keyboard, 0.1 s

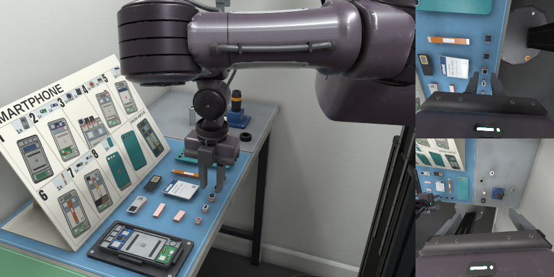R 39 169 1015, 0 100 0, 17 0 99, 110. L 6 501 692, -1 100 0, 93 1 -36, 27. Base. Camera 548, 0 48 88, 100 1 0

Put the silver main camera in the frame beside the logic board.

-
